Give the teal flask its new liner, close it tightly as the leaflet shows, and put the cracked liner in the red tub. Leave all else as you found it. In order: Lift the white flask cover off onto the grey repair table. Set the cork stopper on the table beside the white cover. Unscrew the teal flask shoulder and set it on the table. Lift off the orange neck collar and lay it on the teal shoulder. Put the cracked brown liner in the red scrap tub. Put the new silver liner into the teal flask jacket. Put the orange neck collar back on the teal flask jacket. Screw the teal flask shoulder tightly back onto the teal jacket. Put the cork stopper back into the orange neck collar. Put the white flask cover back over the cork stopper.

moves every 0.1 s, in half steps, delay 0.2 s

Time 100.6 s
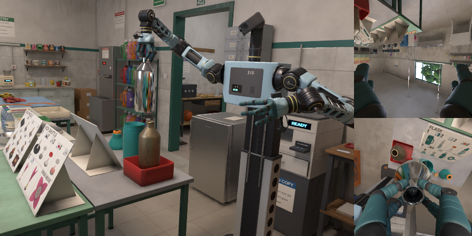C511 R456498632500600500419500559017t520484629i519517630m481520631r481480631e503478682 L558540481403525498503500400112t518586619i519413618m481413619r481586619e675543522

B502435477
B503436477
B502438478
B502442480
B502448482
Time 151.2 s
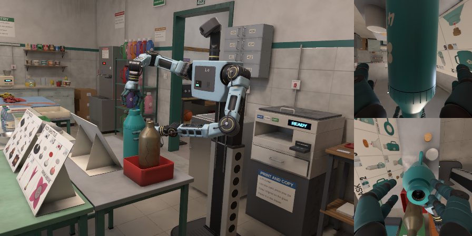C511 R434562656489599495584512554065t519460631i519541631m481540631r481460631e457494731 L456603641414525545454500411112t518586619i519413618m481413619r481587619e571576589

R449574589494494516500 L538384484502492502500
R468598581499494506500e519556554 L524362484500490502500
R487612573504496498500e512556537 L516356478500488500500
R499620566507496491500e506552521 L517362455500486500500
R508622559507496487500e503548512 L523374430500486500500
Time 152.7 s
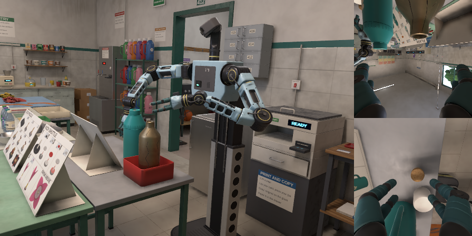C511 R424622696498600499578503562064t519460631i519541631m481540631r481460631e460519746 L480554592406525525474500403112t518586619i519413618m481413619r481587619e603563571

R505520511 L544460360500486502500e553416469
R503510506500500500500 L542460362500486502500e541450490
L542462364500486502500e528482505
L541464370500488502500e513502511
L538468383502490502500e505508509
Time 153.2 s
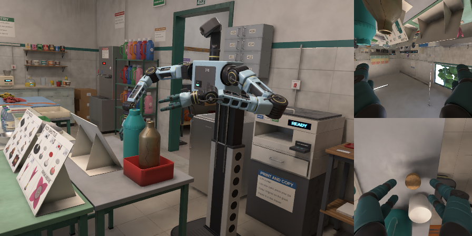C511 R425629699500600500578500562064t519460631i519541631m481540631r481460631e460522744 L488547564405525517482500402112t518586619i519413618m481413619r481587619e616545562

L532472403502492502500
L523480428502492502500
L517486451
L511492473
L505494488
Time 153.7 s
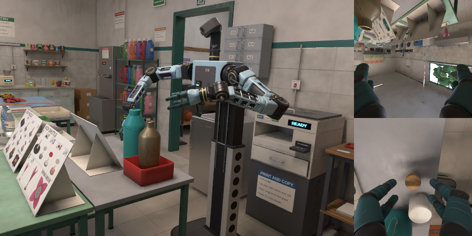C511 R425629699500600500578500562064t519460631i519541631m481540631r481460631e460522744 L495541543404524512488500401112t518586619i519413618m481413619r481587619e617546564

hold
L502498500
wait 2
R502512500t500512500i500488500m500488500r500512500
R502528500
R502544502t500511500i500488500m500489500r500511500
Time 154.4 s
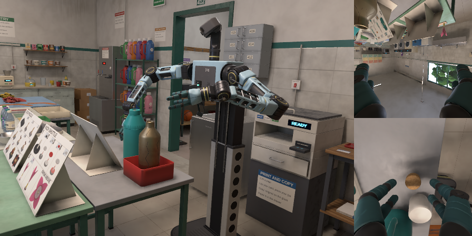C511 R425629699500600500578500562064t519460631i519541631m481540631r481460631e460522744 L496541541404524511489500401112t518586619i519413618m481413619r481587619e617546564

R504554502t500503499i500494499m500494499r500506499
R504552502t500502500i500497500m500497500r500503500
R504544502t500504499i500496499m500496499r500504499
R502528502t499500500i500500501m500500501r500500501
Rt500499500i500500501
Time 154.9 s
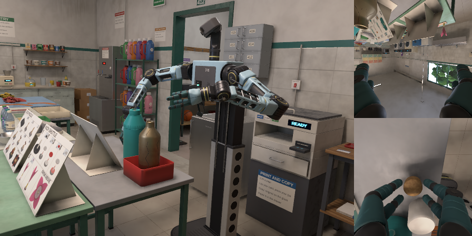C511 R425637699500600500578500562040t519472631i519528631m481528631r481472631e459527740 L496541541404524511489500401112t518586619i519413618m481413619r481587619e617546564

Rt500499500i500501500
hold
Rm500499500
hold
R502500500t500504500i500495500m500494499r500506499
R502502500i500496500
Rt500504500i500496500m500494499r500506499
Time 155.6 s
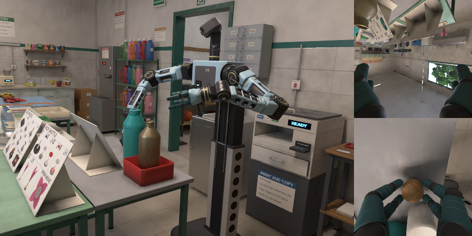C511 R425641699500600500578500562038t519473631i519527631m481527632r481472632e458529738 L496541541404524511489500401112t518586619i519413618m481413619r481587619e617546564

R502500502t500504500i500496500m500495500r500505500
R502496502t500504500i500496500m500496500r500504500
Rt500502500i500496500m500501500r500504500
Ri500499500m500499500r500501500
Rt500503499i500494498m500493498r500506498
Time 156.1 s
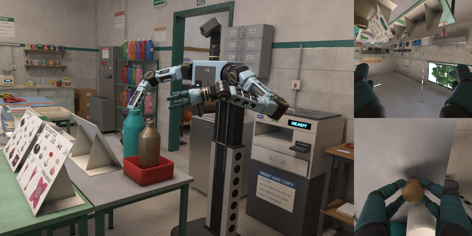C511 R425641699500600500578500562027t519478631i519522631m481521631r481479631e458529738 L496541541404524511489500401112t518586619i519413618m481413619r481587619e617546564

R502500500t500507498i500489497m500487496r500510497
Rt500508497i500487495m500486495r500513495
R502486500i500488496m500488496r500512496
R502462500500498500500r500512496
R502428498500492500500
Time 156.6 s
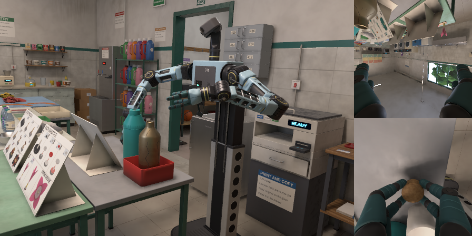C511 R425641699500600500578500562023t519480630i519520631m481518630r481481631e458529738 L496541541404524511489500401112t518586619i519413618m481413619r481587619e617546564

R503396494500480500500
R505374490500468500500
R507360487500458498500
R510356485500452498500
R510356485500450498500e522456540
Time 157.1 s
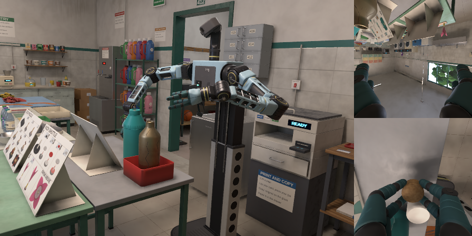C511 R425627698499600500573501569022t519481630i519519630m481518630r481481631e460522746 L496541541404524511489500401112t518586619i519413618m481413619r481587619e617546564

R508356485500448498500
R510358485500448498500
R512360479500448498500
R515366473502448498500
R518376462502448498500
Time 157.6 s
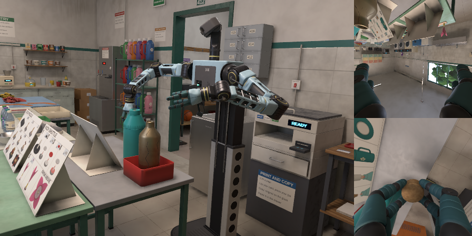C511 R427598695499600499545501589022t519481630i519519630m481518630r481481631e466513755 L496541541404524511489500401112t518586619i519413618m481413619r481587619e617546564

R523386450502448498500
R531398435500448498500
R536410421500448500500e472462455
R544422408500448500500
R549434396500448500500
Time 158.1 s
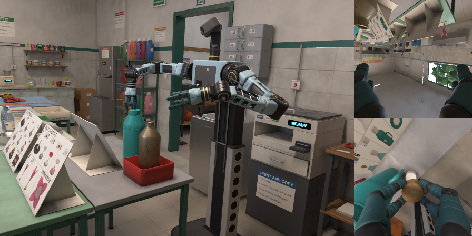C511 R430573687500600500511500599022t519481630i519519630m481518630r481481631e466508755 L496541541404524511489500401112t518586619i519413618m481413619r481587619e617546564

R551442389500450498500
R552450387500452498500
R549456394500456498500
R543464410498462500500
R535472429498470500500
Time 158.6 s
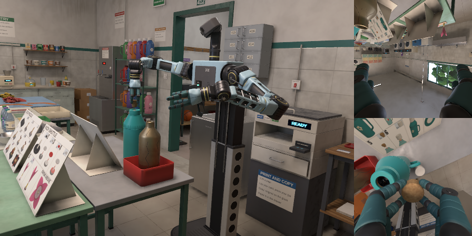C511 R439559666500600501475499597022t519481630i519519630m481518630r481481631e458501740 L496541541404524511489500401112t518586619i519413618m481413619r481587619e617546564

R525480452498480500500e492482455
R515488471498488500500
hold
R504496496
hold
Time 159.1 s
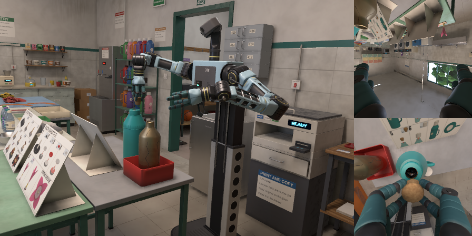C511 R446554652500600501456499590022t519481630i519519630m481518630r481481631e455496728 L496541540404524511489500401112t518586619i519413618m481413619r481587619e617546564

R502498502
hold
Rt499505499i501489496m501490497r501513495
hold
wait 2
R502500504
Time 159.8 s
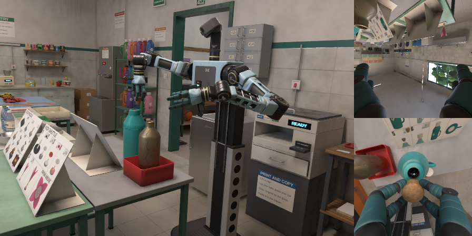C511 R446554651500600500455500589022t519481630i519519630m481518630r481481630e455496727 L496541540404524511489500401112t518586619i519413618m481413619r481587619e617546564

hold
hold
R490514499
R480530496
R475540493
R479540494500498500500
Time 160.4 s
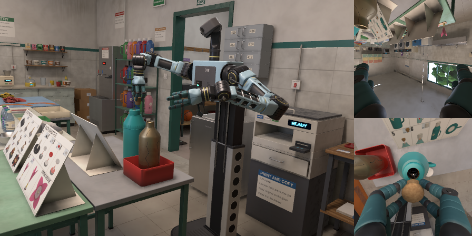C511 R446555651500600500455500590022t519481630i519519630m481517630r481481630e455496727 L496541540404524511489500401112t518586619i519413618m481413619r481587619e617546564

R486538497
R496536500
R500536502
R502532502
R502522502
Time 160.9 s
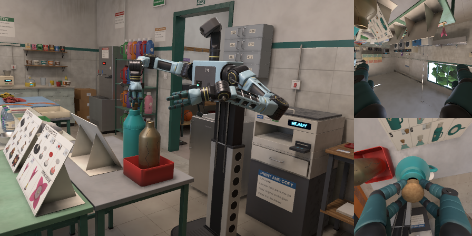C511 R442563650500600500455500589021t518482630i519519630m481517630r481481630e454499725 L496541540404524511489500401112t518586619i519413618m481413619r481587619e617546564

hold
hold
hold
Rt500504499i501491497m501494498r501509497
R502498502t500502499i500497499m500497499r500503499
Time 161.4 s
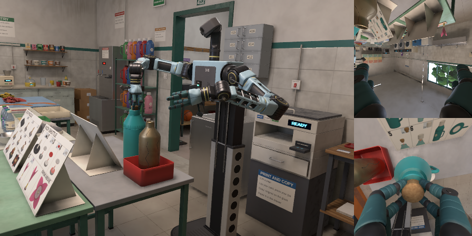C511 R442566650500600500455500589022t519481630i519519630m481517630r481481630e454501725 L496541540404524511489500401112t518586619i519413618m481413619r481587619e617546564

Rt500499500i500501500m500501500r500499500
Rt500497500i500503500m500502500r500497500
Rt499495500i500505500m500504500r500495500
R500496502t499482500i500518500m500519500r500482500
R500478502t499468500i500531500m500535499r500469500
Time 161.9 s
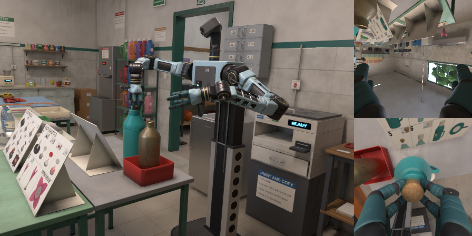C511 R442566650500600500455500589027t519478630i519522630m481520630r481479631e454501725 L496541540404524511489500401112t518586619i519413618m481413619r481587619e617546564

R504460504t500476500i500525500m500527500r500474500
R515448516498498504500i500515500m500516500r500484500
R531448531495494506500t501498500m500504500r500495500
R557460556491488511500i500501500e522488577
R575480578486484515500e534500602
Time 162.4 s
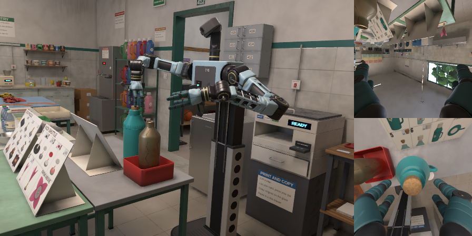C511 R443560650499600499454500589084t518450631i519549631m481550631r481451631e454499726 L496541540404524511489500401112t518586619i519413618m481413619r481587619e617546564

R577514592484480518500
R567548593484476518500
R544584585486474517500
R523608573486474515500
R504622561489476513500
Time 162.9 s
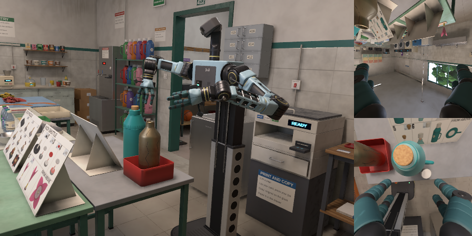C511 R455561666488599488443503582084t519450631i519550631m481550631r481450631e461501746 L496541541404524511489500401112t518586619i519413618m481413619r481587619e617546564

R493628554491478513500
R487630551491478513500
R483632549491478513500
R481632550489478513500
R481632550489478513500
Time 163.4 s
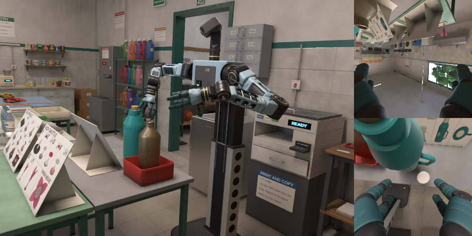C511 R455586677482596478430503571084t519450631i519550631m481550631r481450631e471513762 L496541540404524511489500401112t518586619i519413618m481413619r481587619e617546564

R481628548491478511500
R483622547491480511500
R486606539493482509500e497522494
R489588533493486509500
R492564523495490508500
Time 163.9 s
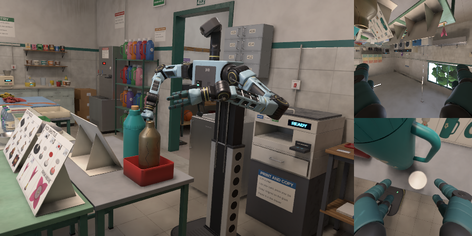C511 R450612686478593469420502560084t519450631i519550631m481550631r481450631e475518765 L496541541404524511489500401112t518586619i519413618m481413619r481587619e617546564

R494542518496494504500
R497522510498496502500
R499512506
hold
hold
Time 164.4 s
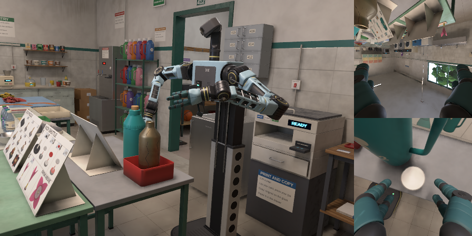C511 R449623690477591465416501555084t519450631i519550631m481550631r481450631e474521764 L496541541404524511489500401112t518586619i519413618m481413619r481587619e617546564

hold
hold
hold
R500498500
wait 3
R497518492t500505500i500495500m500495500r500504500
R491538485
R486560476t500505500i500495500m500495500r500504500e466538456
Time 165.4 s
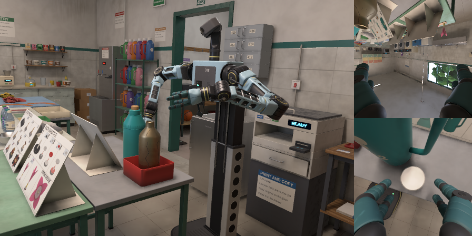C511 R448624690477591465416501555084t519450631i519550631m481550631r481450631e474521764 L496541541404524511489500401112t518586619i519413618m481413619r481587619e617546564

R485568474i500498500r500502500
R485568474t500506500i500492500m500492500r500508500
R488560477t500502500i500497500m500497500r500502500
R493540485t499500500i500500499m500500501
Rt500498500i500503500m500502500
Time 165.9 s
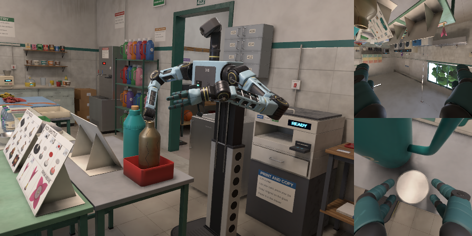C511 R445636685478591465416501555069t519458631i519542631m481542631r481457631e468528756 L495541540404524511489500401112t518586619i519413618m481413619r481587619e617546564

Ri500502500m500502500
Rt500499500
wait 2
R500500500t500505500i500495500m500495500r500504500
hold
Rt500505500i500495500r500505500
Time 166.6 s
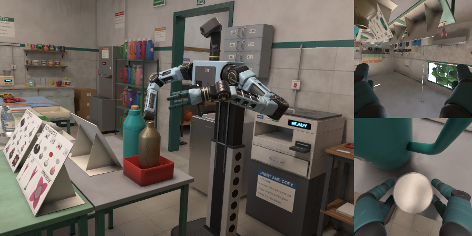C511 R445639683477591465416501555072t519456631i519544631m481544631r481456631e466531752 L496541541404524511489500401112t518586619i519413618m481413619r481587619e617546564

Rt500505500i500495500m500495500r500505500
Rt500505500i500495500m500500499r500505500
Rt500501500i500498500m500499500r500501500
Rt500504500i500493500m500493500r500506500
Rt500507499i500487499m500486499r500511499
Rt500509499i500485498m500484498r500514498
R502494502
R502476502
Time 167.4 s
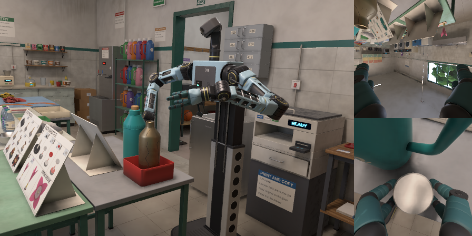C511 R444640683477591465416501555060t519462631i519538631m481539631r481461631e466532752 L496541541404524511489500401112t518586619i519413618m481413619r481587619e617546564

R502450502m500487499
R502416500500498502500
R502390500500494500500
R502372500500492500500
R502364500500490500500
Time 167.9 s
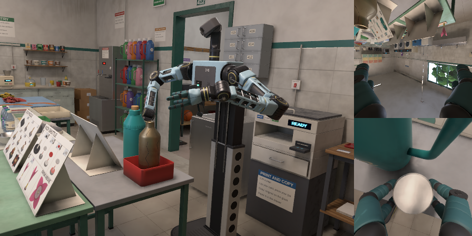C511 R444633683477591465416500555058t519462631i519537631m481538631r481462631e468528755 L495541541404524511489500401112t518586619i519413618m481413619r481587619e617546564

R502360500500490500500
R502360500500488500500
R502358500500488498500
R502358500498488498500
R502358500498488498500
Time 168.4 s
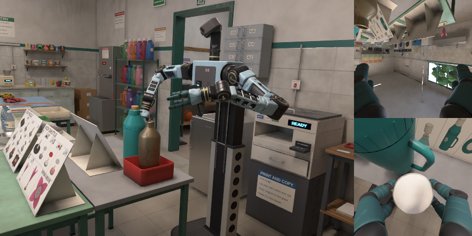C511 R444606683479591464413500550058t519463631i519537631m481538631r481462631e477518767 L496541541404524511489500401112t518586619i519413618m481413619r481587619e617546564

R502360500500488500500
R502360498500488500500
R501360494500488500500
R500362480500488500500
R496370461500486498500
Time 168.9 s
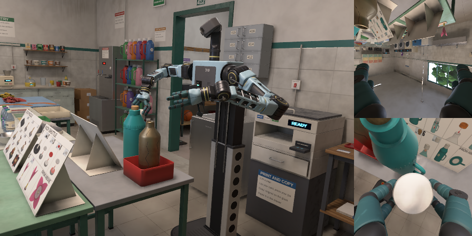C511 R444578683482591462410500543058t519463631i519537631m481538631r481462631e486514773 L496541541404524511489500401112t518586619i519413618m481413619r481587619e617546564

R495394431500486498500
R492420405500486500500e409476430 Le500498500
R491452387500488500500e402470412
R492474383500490502500
R495490393500492500500
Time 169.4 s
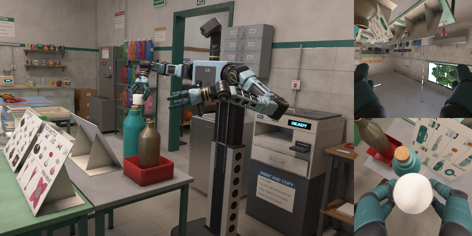C511 R444554674486591460406501534058t519463631i519537631m481538631r481462631e477512767 L496541541404524511489500401112t518586619i519413618m481413619r481587619e617546564

R497496409498492500500
R499498434
R498498458498496502500
R500498478
hold
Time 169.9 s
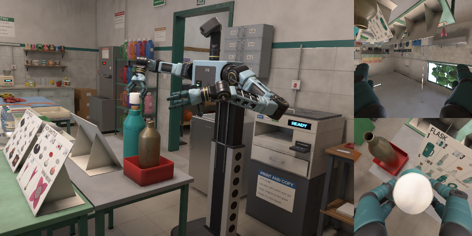C511 R442551653489591460404501528058t519463631i519537631m481538631r481462631e463507750 L496541540404524511489500401112t518586619i519413618m481413619r481587619e617546564

hold
hold
R502516500
R502534500
R502546500
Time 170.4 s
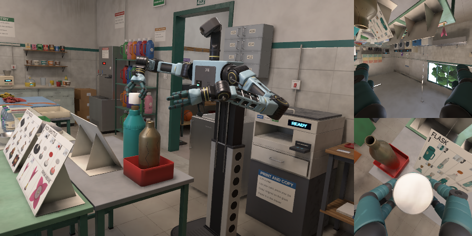C511 R442551650489591459404500527058t519463631i519537631m481538631r481462631e461507748 L496541541404524511489500401112t518586619i519413618m481413619r481587619e617546564

R502548502
R504546502
R502540502
R502536502
R502534502
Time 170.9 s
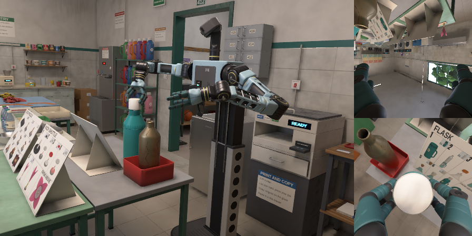C511 R442560650489591460404500527058t519463631i519537631m481538631r481462631e461509748 L496541540404524511489500401112t518586619i519413618m481413619r481587619e617546564

R502534502
R502532502
hold
hold
R502502502
